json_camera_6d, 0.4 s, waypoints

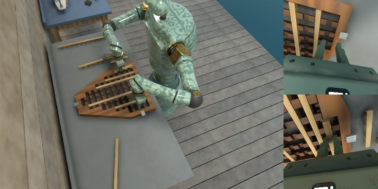R -150 -182 1297, 3 50 86, -36 -80 48, 15. L -20 49 1111, -1 51 86, 36 80 -47, 30. Base. Camera 1080, 1 -52 -86
{"right": {"position": [-0.150, -0.182, 1.297], "rotation": [-0.931, 0.328, -0.161, -0.364, -0.801, 0.476], "gripper": 0.015}, "left": {"position": [-0.020, 0.049, 1.111], "rotation": [0.931, -0.308, 0.195, 0.365, 0.803, -0.472], "gripper": 0.030}, "base": [0.000, 0.000, 0.000]}

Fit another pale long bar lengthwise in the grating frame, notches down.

{"right": {"position": [-0.150, -0.180, 1.300], "rotation": [-0.928, 0.335, -0.164, -0.371, -0.797, 0.477], "gripper": 0.000}, "left": {"position": [-0.020, 0.048, 1.111], "rotation": [0.931, -0.305, 0.201, 0.365, 0.803, -0.472], "gripper": 0.030}, "base": [0.000, 0.000, 0.000]}
